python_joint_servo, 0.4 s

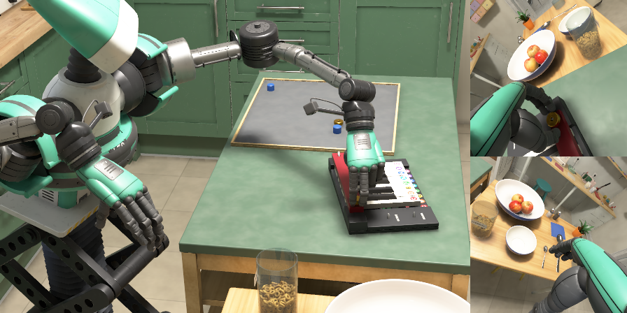R joints 61 112 -22 132 -79 69 -146, 402 -332 218, 1 0 -100, 100 1 1, 96, tips 15 -12 123, 21 106 124, 4 106 125, -13 107 122, -28 104 102. L joints 113 45 -105 77 121 -55 -39, 626 169 67, 0 1 -100, -48 88 1, 29, tips 15 -26 124, 24 -69 125, 6 -71 125, -10 -43 56, -22 -41 51. Torso joints 180. Base. Camera 1086 -1215 915, -42 78 -46, 89 45 -4
right.servo_j([1.069, 1.948, -0.384, 2.307, -1.383, 1.207, -2.557])
right.gripper.move(0.096)
right.move_thumb(0.015, -0.012, 0.123)
right.move_index(0.021, 0.106, 0.124)
right.move_middle(0.004, 0.106, 0.125)
right.move_ring(-0.013, 0.107, 0.122)
right.move_little(-0.028, 0.104, 0.102)
left.servo_j([1.969, 0.785, -1.827, 1.343, 2.112, -0.954, -0.681])
left.gripper.move(0.029)
left.move_thumb(0.015, -0.026, 0.124)
left.move_index(0.024, -0.069, 0.125)
left.move_middle(0.006, -0.071, 0.125)
left.move_ring(-0.010, -0.043, 0.056)
left.move_little(-0.022, -0.041, 0.051)
torso.move(0.180)
base.move(0.000, 0.000, 0.000)

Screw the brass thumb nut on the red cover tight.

right.servo_j([1.071, 1.948, -0.381, 2.306, -1.381, 1.210, -2.557])
left.servo_j([2.201, 0.815, -2.100, 1.620, 1.678, -0.714, 0.281])
left.move_middle(0.006, -0.069, 0.125)
left.move_ring(-0.010, -0.040, 0.063)
left.move_little(-0.021, -0.040, 0.055)
torso.move(0.179)
